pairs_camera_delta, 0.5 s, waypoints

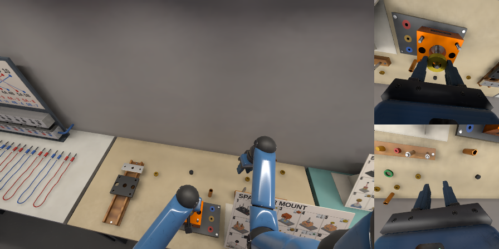R 268 218 834, -11 62 78, -99 1 -15, 32. L 9 357 761, 3 54 84, -98 -14 13, 45. Base. Camera 1765, 0 -67 -74

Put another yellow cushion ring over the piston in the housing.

R: position x=+0 y=+0 z=+0 | L: position x=+0 y=+6 z=+6 grip=-10
